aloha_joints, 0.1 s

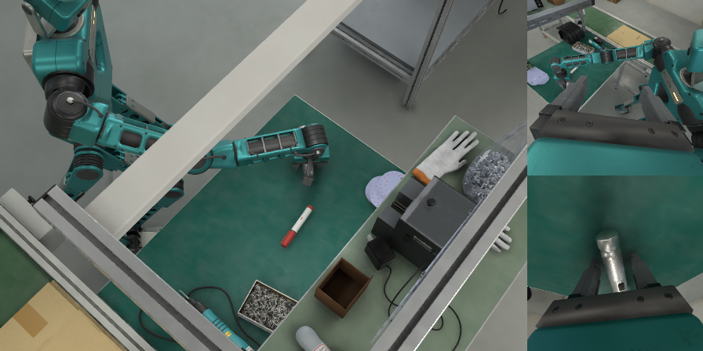R joints 66 15 -44 33 55 -88 -81, 619 -226 766, 0 18 -98, -100 2 0, 55. L joints 97 36 -44 89 -45 91 -30, 371 75 1263, -21 -83 -52, -96 26 -3, 94. Torso joints 131. Camera 442 -992 2269, 3 44 -90, 100 -8 0
[1.698, 0.637, -0.771, 1.548, -0.782, 1.591, -0.518, 1.00, 1.146, 0.265, -0.764, 0.578, 0.965, -1.530, -1.410, 0.58, 0.131]

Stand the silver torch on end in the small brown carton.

[1.698, 0.637, -0.771, 1.548, -0.782, 1.591, -0.518, 1.00, 1.146, 0.265, -0.764, 0.579, 0.964, -1.530, -1.410, 0.16, 0.131]
